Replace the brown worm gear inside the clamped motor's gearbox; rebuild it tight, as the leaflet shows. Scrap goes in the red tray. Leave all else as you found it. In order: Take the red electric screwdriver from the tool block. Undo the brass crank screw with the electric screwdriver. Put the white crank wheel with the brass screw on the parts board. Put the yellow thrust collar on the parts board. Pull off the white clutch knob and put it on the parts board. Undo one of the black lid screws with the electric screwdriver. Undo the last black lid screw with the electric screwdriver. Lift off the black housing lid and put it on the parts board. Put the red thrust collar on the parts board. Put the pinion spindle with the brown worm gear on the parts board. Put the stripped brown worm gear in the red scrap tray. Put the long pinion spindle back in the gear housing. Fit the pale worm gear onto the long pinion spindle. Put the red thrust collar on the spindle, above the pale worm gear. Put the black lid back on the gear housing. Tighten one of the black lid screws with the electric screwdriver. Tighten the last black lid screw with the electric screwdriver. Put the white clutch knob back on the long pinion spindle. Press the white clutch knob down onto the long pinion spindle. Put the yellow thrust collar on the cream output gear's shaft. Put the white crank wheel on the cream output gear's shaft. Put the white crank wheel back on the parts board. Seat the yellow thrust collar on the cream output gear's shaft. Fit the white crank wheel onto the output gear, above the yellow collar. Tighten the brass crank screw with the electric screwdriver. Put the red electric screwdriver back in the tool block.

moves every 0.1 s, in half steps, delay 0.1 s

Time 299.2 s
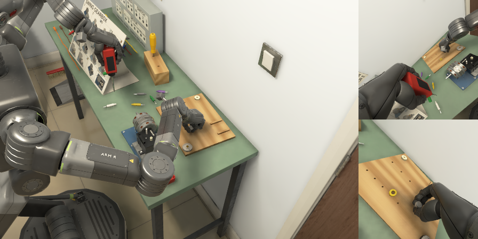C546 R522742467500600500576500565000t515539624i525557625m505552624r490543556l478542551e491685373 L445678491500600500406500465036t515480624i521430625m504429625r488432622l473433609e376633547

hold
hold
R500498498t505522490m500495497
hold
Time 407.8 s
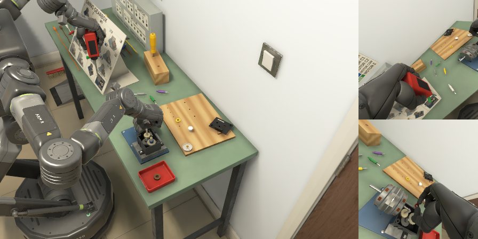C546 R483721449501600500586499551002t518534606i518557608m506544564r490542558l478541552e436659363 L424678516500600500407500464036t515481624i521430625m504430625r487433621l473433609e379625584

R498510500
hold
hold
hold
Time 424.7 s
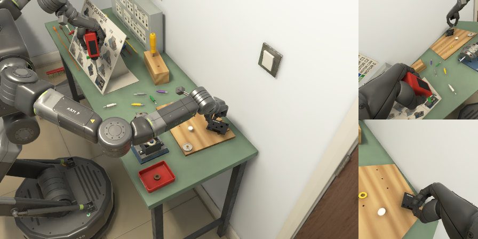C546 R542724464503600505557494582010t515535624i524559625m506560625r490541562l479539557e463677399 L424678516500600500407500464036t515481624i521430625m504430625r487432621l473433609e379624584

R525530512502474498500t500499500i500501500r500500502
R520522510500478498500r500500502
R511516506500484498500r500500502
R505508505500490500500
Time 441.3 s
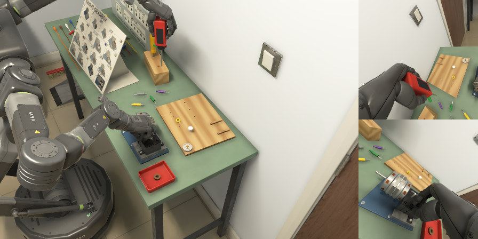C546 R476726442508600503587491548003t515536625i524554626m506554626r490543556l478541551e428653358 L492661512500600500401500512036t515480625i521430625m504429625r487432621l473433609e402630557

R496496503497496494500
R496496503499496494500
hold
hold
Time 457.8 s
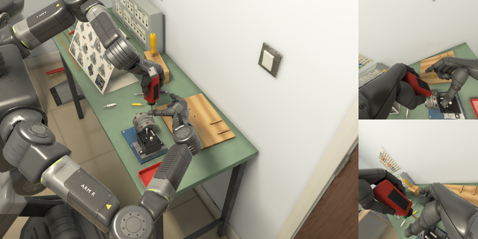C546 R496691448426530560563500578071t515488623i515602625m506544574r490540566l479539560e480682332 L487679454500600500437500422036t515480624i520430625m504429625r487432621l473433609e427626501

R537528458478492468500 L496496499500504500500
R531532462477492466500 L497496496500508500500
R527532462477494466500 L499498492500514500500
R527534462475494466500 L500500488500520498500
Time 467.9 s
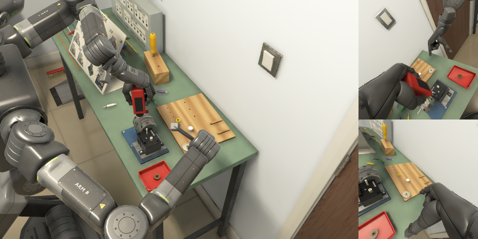C546 R521716419470594517549500587071t515488623i515602625m506544574r490540566l479539560e479673327 L475686447501600496401500490036t514480624i521430625m504430625r487432622l473433609e420636520

Lt501461486
hold
Lt500461486r501506498
L496496501
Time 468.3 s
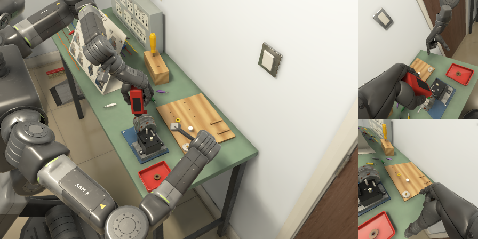C546 R521716419470594517549500587071t515488623i515602625m506544574r490540566l479539560e479673327 L474687447500600496400499492036t513480624i521430625m504429625r487432622l473433609e419636521

hold
L496498501
L494500501500498498500
L492504501502498498500
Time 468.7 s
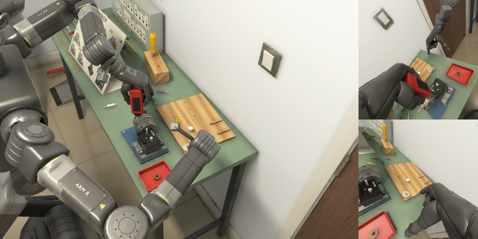C546 R521716419470594517549500587071t515488623i515602625m506544574r490540566l479539560e479673327 L474687447500600496400499492036t511480624i521430625m504429625r487431622l473433609e419636521

L493506503502496498500
L493506503t501461486m501512496r501507498
hold
hold
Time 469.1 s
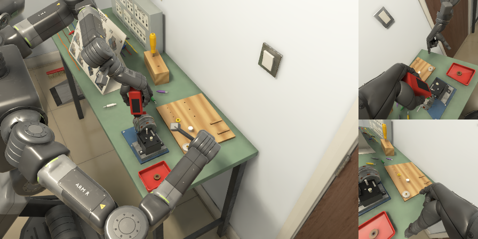C546 R521716419470594517549500587071t515488623i515602625m506544574r490540566l479539560e479673327 L473689448501600497400501490036t510480624i521430625m504429625r487430622l473433609e419636521

hold
L498496500
L500496498
hold
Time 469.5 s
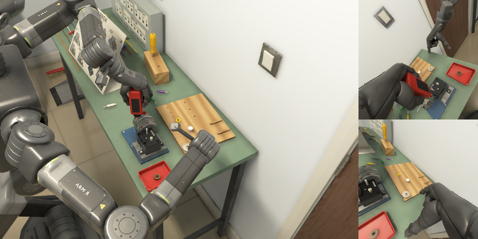C546 R521716419470594517549500587071t515488623i515602625m506544574r490540566l479539560e479673327 L473689448501600497400501490036t508480624i521430625m505429625r487430622l473433609e419636521

hold
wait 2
L496500501
L496506501
L498514500
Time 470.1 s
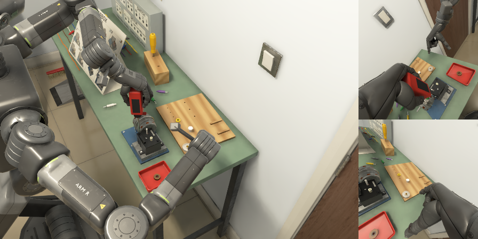C546 R521716419470594517549500587071t515488623i515602625m506544574r490540566l479539560e479673327 L473690447501600497400501490036t508480624i521430625m505429625r487430622l473433609e419636521

L498518498t505462486r501507498
L496522501
L496520501
L496514503t510461487r501506498
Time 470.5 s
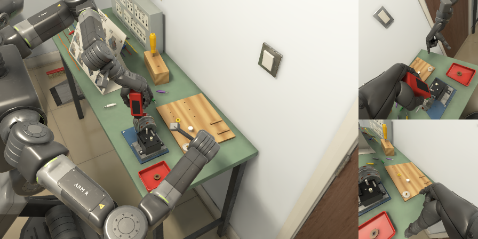C546 R521716419470594517549500587071t515488623i515602625m506544574r490540566l479539560e479673327 L473691447502600497400502490036t508480623i521431625m505429625r487430622l473433609e420638521

L496512503
L496510503
Lr500504499
hold
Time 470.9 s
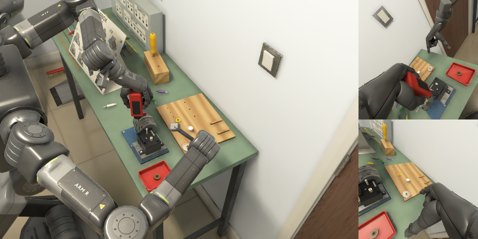C546 R521716419470594517549500587071t515488623i515602625m506544574r490540566l479539560e479673327 L473691447501600497400501490036t512481624i521431625m505429625r488431621l473433609e420638521

Lt504460486r500503500
L496508503500502500500
hold
L496510503
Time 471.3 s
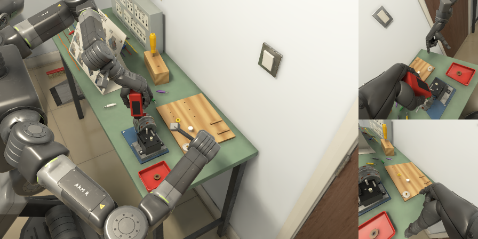C546 R521716419470594517549500587071t515488623i515602625m506544574r490540566l479539560e479673327 L473691447501600497400501491036t511481624i521430625m505429625r487431621l473433609e420638521

Lt504461486r501504499
hold
hold
Lt503461487
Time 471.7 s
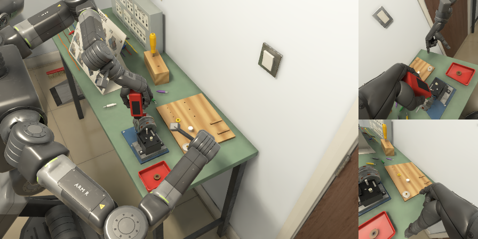C546 R521716419470594517549500587071t515488623i515602625m506544574r490540566l479539560e479673327 L473691447502600497400501491036t511481624i521431625m505429625r488430621l473433609e420638521

hold
hold
L498510502
L498510502500502500500
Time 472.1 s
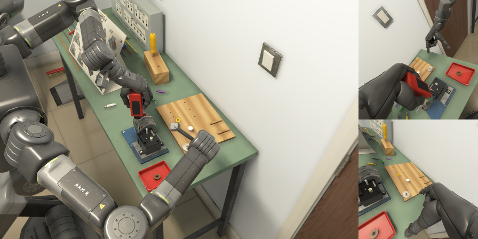C546 R521716419470594517549500587071t515488623i515602625m506544574r490540566l479539560e479673327 L473691447502600497400501491036t510480624i521431625m505429625r488430621l473433609e420638521

hold
hold
Lt503461487
L496508501
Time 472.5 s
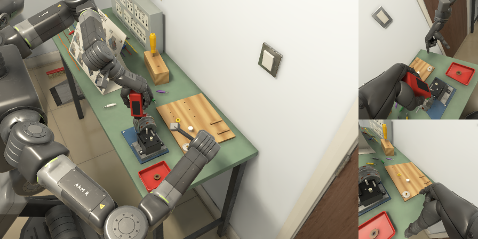C546 R521716419470594517549500587071t515488623i515602625m506544574r490540566l479539560e479673327 L473691447502600497400501492036t509480623i521431625m505429625r488430622l473433609e420638521

hold
L496510501
hold
hold
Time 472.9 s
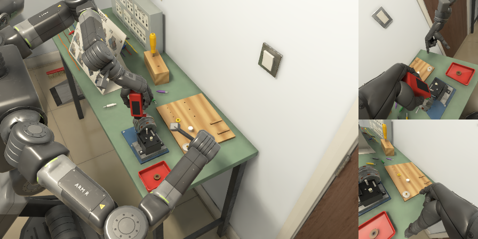C546 R521716419470594517549500587071t515488623i515602625m506544574r490540566l479539560e479673327 L473692447502600497400502492036t508480623i521431625m505429625r487429622l473433609e420638521

L496510503500502502500
hold
hold
hold
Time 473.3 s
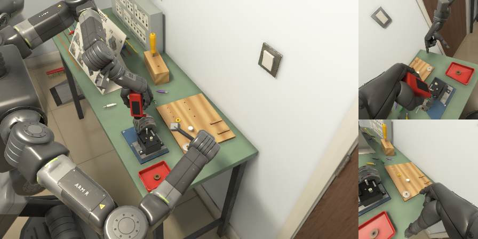C546 R521716419470594517549500587071t515488623i515602625m506544574r490540566l479539560e479673327 L473692447501600497400501493036t508480623i521431625m505429625r487429622l473433609e420638521

L496510503
hold
hold
hold
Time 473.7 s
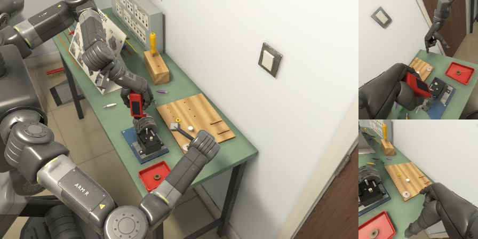C546 R521716419470594517549500587071t515488623i515602625m506544574r490540566l479539560e479673327 L473692447501600497400501493036t508480623i521431625m505429625r487429622l473433609e420638522

L496510503
L496510503500502500500
hold
L496510501
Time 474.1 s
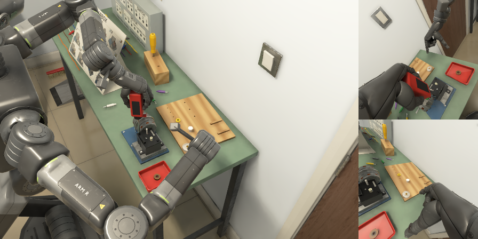C546 R521716419470594517549500587071t515488623i515602625m506544574r490540566l479539560e479673327 L473692447502600497400502493036t508480623i521431625m505429625r487429622l473433609e419639522

hold
hold
hold
L498496500500500500500t497461486i500523493
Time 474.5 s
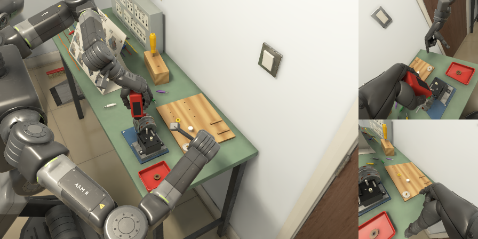C546 R521716419470594517549500587071t515488623i515602625m506544574r490540566l479539560e479673327 L473692447502600497400501492036t516480624i520429625m504430625r487432621l473433609e420638522

Lt492461485m501510497
Lt488461485m501508498r500503500
hold
hold
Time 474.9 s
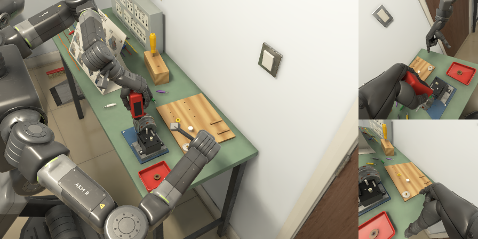C546 R521716419470594517549500587071t515488623i515602625m506544574r490540566l479539560e479673327 L473692448501600498401501490035t520480624i519428625m504431625r488435621l473433609e420638521

R497502517497502496500t500502501i500498501 L500498500500492500500t487461484i502525492r500503499
R498508535497504494500t500507502i500492501 L500498500500478500500
R498514555494504491500t500511501i500488500 L500496500500470498500
R500520567492506489500t500512501i500489497 L500496502500468498500
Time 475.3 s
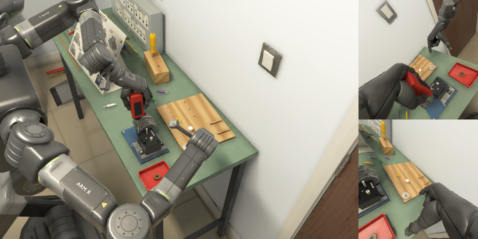C546 R521717423473595516550500586064t515491624i515597626m506544574r490540566l479539560e480674329 L473692447502600498402501479036t517480624i521429625m504431625r488433621l473433609e421638519

R499524582489508486500t500511498i500490491 L500496502500468500500t491461485i499523493
R499526592489510484500t500509494i501489484 L501496504500470500500
R500528598488510482500t500510487i501489485 L498492502500482500500t495461485i499521493m501511496r501507498
R500528598488510482500t501511484i501490490 L496490503t496462486
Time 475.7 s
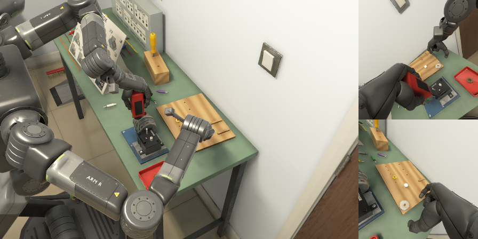C546 R522723439482598510555501584041t515506621i516580614m506544574r490540566l479539560e486678340 L474692448502600498409501458036t508480624i521430625m505429626r487430622l473433609e424636514

R500528598490510481500t501510487i501491497 L496484501
R498530596490510481500t501512493i500497499 L496476501
R498534588491510483500t500504499i500498499e515516591 L496466499
R498536574491508485500t500508498i501491497m500500498r500501498l500500498 L496454501t511461486i498520493m499512495r500506498
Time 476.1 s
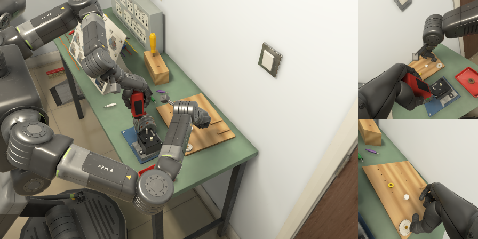C546 R523729458494600504560501580023t516520607i517572607m506544574r490540566l479539560e491683358 L474691448501600498410500456036t507480624i522431625m506429626r488429622l473433609e425636513

R497538549494506489500t500502500i500498501m500499500r500501500l501500500 L490438510e482468512
R495540527i500500501m500500501r500500501 L479438526500504500500e470468526
R498534513t500498500i499502501m500500501l500500501 L463466552e457484551
R499524506500500498500t501500500i500501500 L453484576500506502500t505461486i499522493m499511497r501503500e440498572
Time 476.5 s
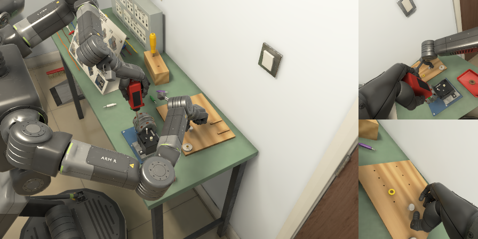C546 R523737466500600500563500578018t516523607i517569608m506543574r490540566l479539559e492685370 L471681451503600498409502458036t512480624i521429625m505429625r487431621l473433609e422631515

R498510502 L446490590502506502500
R496502501t500501500i500501500 L440490593502508502500t503461486
L438488591503506504500t504461486r501505499
L439488589501506504500
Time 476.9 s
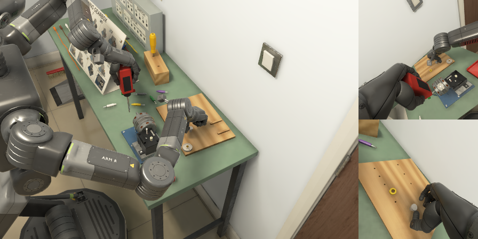C546 R523740467501600500563500578018t517524606i517570607m506544574r490540566l478539560e491687371 L461680468502600499408502462036t510480624i521429625m504429626r487430622l473433609e408631530

L445488584500506502500t504462486m501512496e398514566
L452490578500506502500
L459490565502504502500
L466492549502504502500t504462487r501506498
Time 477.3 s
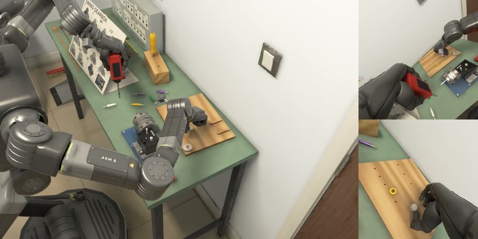C546 R523739467501600500563499578018t517524606i517570607m506544574r490540566l478539560e491687371 L451678485501600499406500465036t508480623i521430625m505429626r487430622l473433609e388635544

L478492533
R500498498 L485494519
hold
L496496503
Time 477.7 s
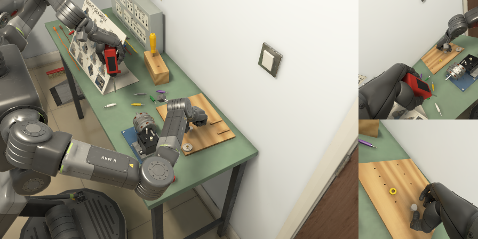C546 R523740467501600500563500578018t517524606i517570607m506544574r490540566l478539560e491687371 L446677491500600500406500467036t506480623i521430625m505429626r487429622l473433609e378637548

hold
hold
Lt505462487i500521494
hold
hold
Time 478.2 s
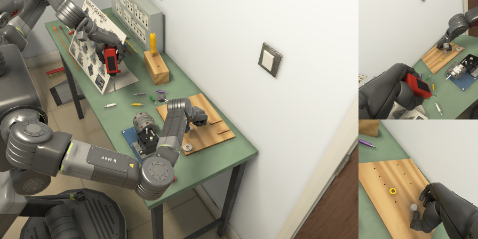C546 R523740467501600500563500578018t517524606i517570607m506544574r490540566l478539560e491687371 L446677491500600500406500467035t506480623i521431625m505429626r487429622l473433609e378638548

L499498496
Li498519494r501506498
L499496496
hold
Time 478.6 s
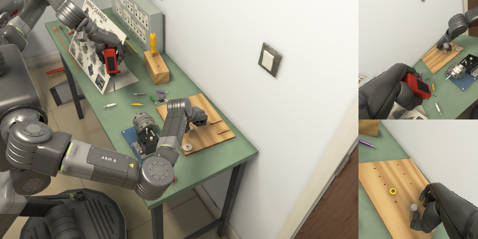C546 R523740467501600500563500578018t517524606i517570607m506544574r490540566l478539560e491687371 L447678491500600500406500467035t504480623i523432625m505429626r487428622l473433609e378638548

hold
hold
R497506496 Lt509462487r500506499
R497514496
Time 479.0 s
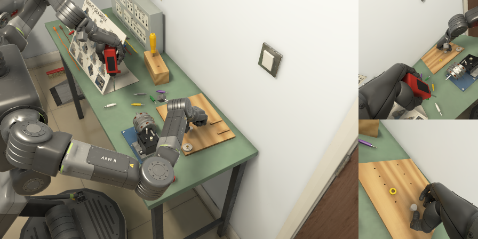C546 R523740467501600500563499578018t517524606i517570607m506544574r490540566l478539560e491687371 L447677491500600500406500467035t503480623i523432625m505428626r488428622l473433609e378637548

R495520497498502502500
R496518499
R498514498 Lt510462488
R498510498
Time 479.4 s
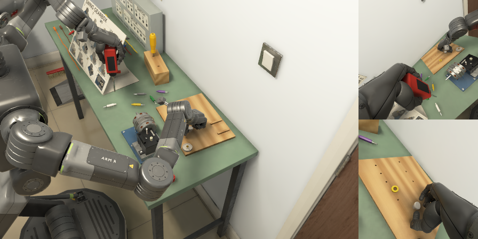C546 R523744467499600499564501577018t517524606i517570607m506544574r490540566l478539560e491689371 L447677491500600500406500467035t504480623i523432625m505428626r487428622l473433609e378637548

R498504498
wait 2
Rt500503500i500497500
Rt501505500i501495500
Lt510462487
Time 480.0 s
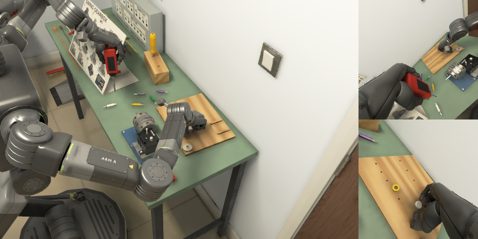C546 R523745467500600499564501577018t517524606i517570607m506544574r490540566l478539560e490689371 L447677491500600500406500467035t505480623i523431625m505429626r487428622l473433609e378637548

Ri501495500
Ri500495500
Rt500501500i500495500
Rt500502500i500495500
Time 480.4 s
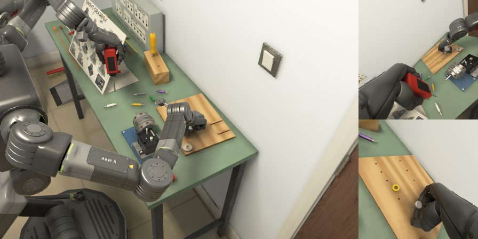C546 R523745467499600499564501577010t518529606i518564608m506544574r490540566l478539560e490689371 L447677491500600500406500467035t506480623i523431625m505429626r487429622l473433609e378637548

Rt500504500i501495500
Rt500501499i500499499r500500499
Rt500503498i500497498m500500498r500500498l501500499
Rt501505497i501495496m500500497r500500497l501500497
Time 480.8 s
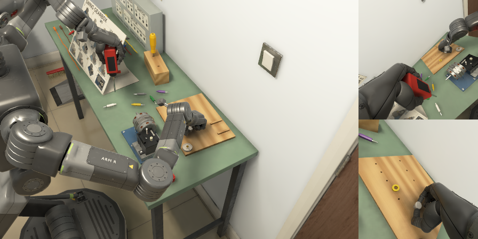C546 R523745467500600499564501577008t517530607i518561608m506543574r490540566l478539560e490689371 L447677491500600500406500467035t506480623i523431625m505429626r487429622l473433609e378637548

Rm500500497r500500497
Rt500505498i501493497m500500497r500500497
Rm500500497r500500497l501500497
Rm500500497r500500497
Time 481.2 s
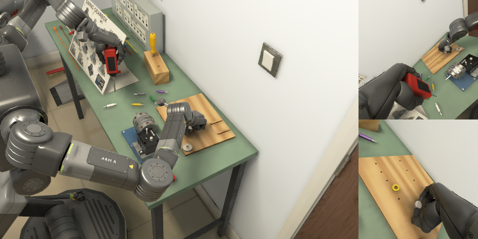C546 R523745467500600499564501577006t518531606i518561607m506544571r490540563l479539557e490689371 L447677491500600500406500467035t506480623i523431625m505429626r487429622l473433609e378637548

Rt500504499i501494498m500500497r500500497
Rt500501499i501496498m500500497r500500497l500500498
Rr500501498l500501499
R500494500i501496498m500501499
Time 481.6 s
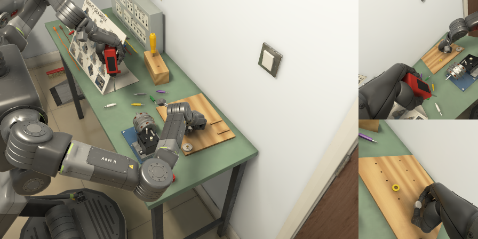C546 R523745467500600499564501577006t518531606i518561608m506544567r491540559l479539554e490689371 L447677491500600500406500467035t506480623i523431625m505429626r487429622l473433609e378637548

R500490500r499502500l500501500
R500484500m500500501
R498482498
R497478496
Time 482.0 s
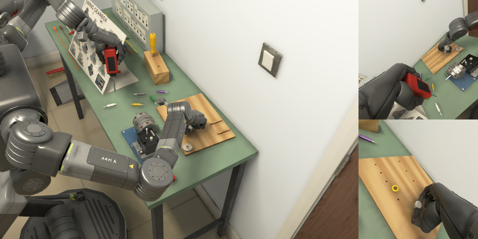C546 R523744467499600499564501577007t518531606i518561608m506544566r490541559l479540553e490689371 L447677491500600500406500467035t506480623i523431625m505429626r487429622l473433609e378637548

R493476497
R489466494
R480454492
R471438485
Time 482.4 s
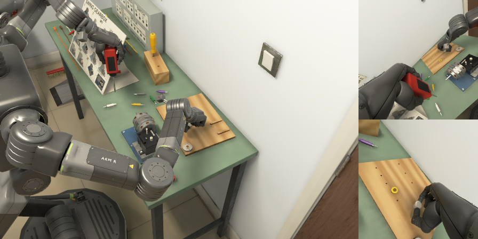C546 R522739466500600500564501577006t518531606i518561608m506544567r490542559l479540553e491687370 L447677491500600500406500467035t506480623i523431625m505429626r487429622l473433609e378637548

R458426481
R444424474e506468468 Lt509461487i497520493
R427432467i501495498e504470465
R413452459t500503499i501494498m500501499r500501499e499482462
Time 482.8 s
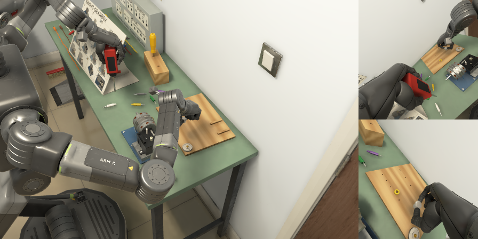C546 R514726463500600500564500577006t518531606i518561608m506544567r490542559l479540553e492683365 L447677491500600500406500467035t506480623i522431625m505429626r487429622l473433609e378637548

R404474457m500501498r500501498l500501499e495494462
R402490457t500504498i501493497m500501497l500501498
R409498460r500501498
R422502464t500505497i501493496
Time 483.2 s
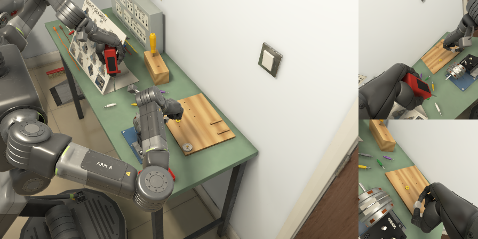C546 R497720455500600500564500577007t518531607i518561608m506545565r490542557l478541552e491680358 L447677491500600500406500467036t506480623i521431625m505429626r487429622l473433609e378637548

R438504471t500505498m500500499
R456506480
R471506489t500502499i501495498
R485504495t499501499i500496498m500500501
